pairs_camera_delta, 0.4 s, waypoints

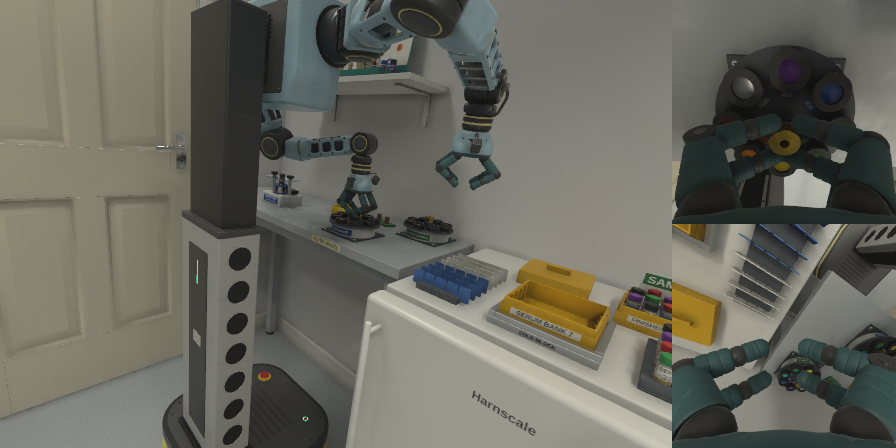R 291 -80 766, -6 91 41, -96 -17 24, 24, tips 18 -20 109, 19 20 109, -19 20 109, -19 -20 109. L 58 -22 1027, -11 96 25, 70 26 -66, 8, tips 19 14 109, 19 -10 110, -19 -8 109, -19 8 109. Base. Camera 1130, 11 -96 -25

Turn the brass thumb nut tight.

R: position x=+0 y=+0 z=+0 thumb thumb_x=+0 thumb_y=+0 thumb_z=+0 index index_x=+0 index_y=-1 index_z=+0 middle middle_x=+0 middle_y=-1 middle_z=+0 ring ring_x=+0 ring_y=+0 ring_z=+0 | L: position x=+0 y=+0 z=+0 rotation rx=-4.4 ry=+39.0 rz=+10.1 grip=-8 thumb thumb_x=+0 thumb_y=-9 thumb_z=-5 index index_x=+0 index_y=+13 index_z=-9 middle middle_x=+0 middle_y=+11 middle_z=-8 ring ring_x=+0 ring_y=-10 ring_z=-8 | base forward=+0 left=+0 turn_left=+0.0
